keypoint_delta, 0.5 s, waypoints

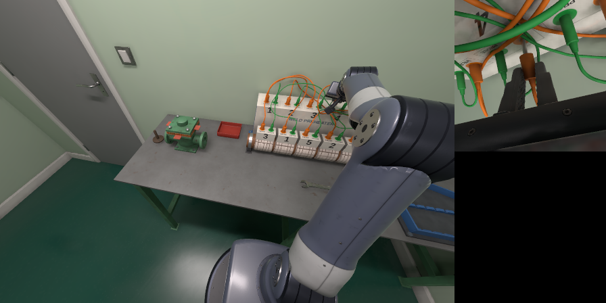R 473 333 598, 40 64 66, -85 -1 53, 16. Base. Head 12 48. Camera 1453, 0 74 67, 100 0 0

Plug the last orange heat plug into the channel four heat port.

R500525500487502507514502491 B500500500
